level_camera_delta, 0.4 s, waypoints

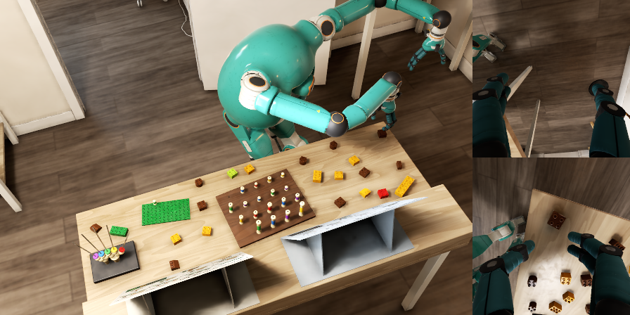R 511 1509 1318, -1 100 1, 61 1 -79, 52, tips 0 -35 145, 12 34 147, -12 34 146. L 759 1454 1599, 1 100 0, 99 -1 13, 126, tips 0 75 145, 12 -74 147, -12 -74 147. Base. Camera 2362, -5 79 61, 100 6 0

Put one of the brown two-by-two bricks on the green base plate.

R520519500499557500500t500500500i500500500m500501500 L500500500 B500500500
